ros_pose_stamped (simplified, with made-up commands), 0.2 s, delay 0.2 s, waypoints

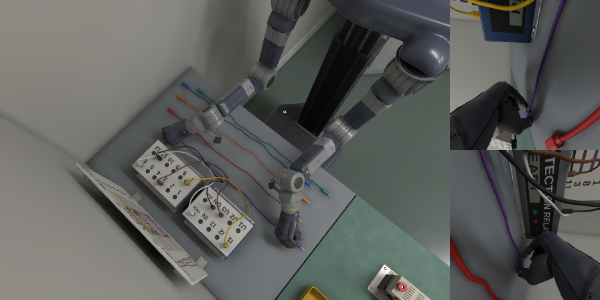R 613 -327 12, 2 -73 -68, 100 2 0, 9, tips 15 30 124, 15 64 125, 7 44 74, -10 40 66, -21 39 59. L 603 294 12, 0 73 -68, -100 0 0, 9, tips 14 -30 124, 15 -64 125, 7 -44 74, -10 -41 66, -21 -39 60. Base. Camera 765 182 1082, -22 -26 -94, -68 73 -5
right_pose: {position: {x: 0.6129, y: -0.3270, z: 0.0125}, orientation: {x: 0.640, y: 0.656, z: -0.279, w: 0.284}}
right_gripper: {position: 0.0086}
right_thumb: {thumb_x: 0.0148, thumb_y: 0.0301, thumb_z: 0.1242}
right_index: {index_x: 0.0152, index_y: 0.0636, index_z: 0.1254}
right_middle: {middle_x: 0.0067, middle_y: 0.0438, middle_z: 0.0745}
right_ring: {ring_x: -0.0101, ring_y: 0.0399, ring_z: 0.0661}
right_little: {little_x: -0.0213, little_y: 0.0395, little_z: 0.0594}
left_pose: {position: {x: 0.6034, y: 0.2943, z: 0.0121}, orientation: {x: -0.649, y: 0.647, z: 0.284, w: 0.283}}
left_gripper: {position: 0.0088}
left_thumb: {thumb_x: 0.0144, thumb_y: -0.0301, thumb_z: 0.1243}
left_index: {index_x: 0.0150, index_y: -0.0642, index_z: 0.1253}
left_middle: {middle_x: 0.0067, middle_y: -0.0435, middle_z: 0.0743}
left_ring: {ring_x: -0.0099, ring_y: -0.0405, ring_z: 0.0661}
left_little: {little_x: -0.0211, little_y: -0.0389, little_z: 0.0598}
base: {forward: 0.0000, left: 0.0000, turn_left: 0.000}

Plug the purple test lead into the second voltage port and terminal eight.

right_pose: {position: {x: 0.6130, y: -0.3273, z: 0.0127}, orientation: {x: 0.636, y: 0.661, z: -0.276, w: 0.287}}
right_gripper: {position: 0.0006}
right_thumb: {thumb_x: 0.0148, thumb_y: 0.0356, thumb_z: 0.1242}
right_index: {index_x: 0.0162, index_y: 0.0559, index_z: 0.1257}
right_middle: {middle_x: 0.0066, middle_y: 0.0440, middle_z: 0.0731}
right_ring: {ring_x: -0.0102, ring_y: 0.0398, ring_z: 0.0662}
right_little: {little_x: -0.0210, little_y: 0.0395, little_z: 0.0594}
left_pose: {position: {x: 0.6033, y: 0.2947, z: 0.0116}, orientation: {x: -0.648, y: 0.650, z: 0.279, w: 0.282}}
left_gripper: {position: 0.0006}
left_thumb: {thumb_x: 0.0155, thumb_y: -0.0365, thumb_z: 0.1244}
left_index: {index_x: 0.0161, index_y: -0.0577, index_z: 0.1256}
left_middle: {middle_x: 0.0066, middle_y: -0.0436, middle_z: 0.0745}
left_ring: {ring_x: -0.0100, ring_y: -0.0400, ring_z: 0.0654}
left_little: {little_x: -0.0209, little_y: -0.0387, little_z: 0.0598}
